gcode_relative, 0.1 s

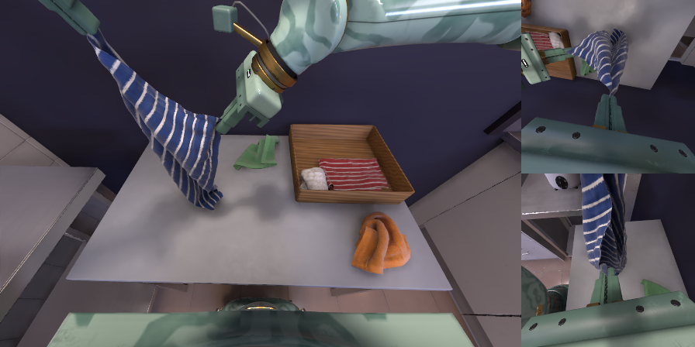R 430 71 1132, 2 67 -74, 99 10 11, 2. L 434 221 1286, 39 -15 -91, 15 98 -10, 1. Base. Head 0 52. Camera 153 0 1337, 62 0 -79, 0 -100 0

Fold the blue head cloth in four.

T1 G91 G1 X-2.5 Y-2.0 Z4.9 A-1.0 B-0.1 C-0.5 S5.6
T2 G91 G1 X-3.0 Y4.4 Z-1.1 A-1.9 B0.7 C3.1 S0.0
